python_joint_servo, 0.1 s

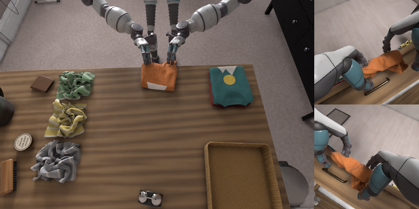R joints 19 40 -45 119 -84 -40 106, 558 -80 763, 82 21 -53, 52 13 85, 100, tips 21 -2 153, 30 118 155, 6 119 155. L joints 32 45 -61 119 -77 -51 105, 562 64 769, 81 -21 -54, -53 12 -84, 62, tips 22 -16 154, 29 -99 155, 5 -99 155. Torso joints 447. Base. Camera 1242 45 1641, -41 -6 -91, -2 100 -6
right.servo_j([0.336, 0.697, -0.793, 2.072, -1.472, -0.691, 1.846])
right.gripper.move(0.100)
right.move_thumb(0.021, -0.002, 0.153)
right.move_index(0.030, 0.118, 0.155)
right.move_middle(0.006, 0.119, 0.155)
left.servo_j([0.557, 0.781, -1.068, 2.083, -1.349, -0.895, 1.836])
left.gripper.move(0.062)
left.move_thumb(0.022, -0.016, 0.154)
left.move_index(0.029, -0.099, 0.155)
left.move_middle(0.005, -0.099, 0.155)
torso.move(0.447)
base.move(0.000, 0.000, 0.000)

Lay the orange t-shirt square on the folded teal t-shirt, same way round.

right.servo_j([0.338, 0.700, -0.796, 2.065, -1.494, -0.687, 1.876])
right.gripper.move(0.104)
right.move_thumb(0.021, -0.004, 0.153)
right.move_index(0.030, 0.120, 0.155)
right.move_middle(0.006, 0.121, 0.155)
left.servo_j([0.561, 0.779, -1.065, 2.087, -1.336, -0.892, 1.824])
left.gripper.move(0.054)
left.move_thumb(0.022, -0.019, 0.153)
left.move_index(0.029, -0.094, 0.155)
left.move_middle(0.005, -0.094, 0.155)
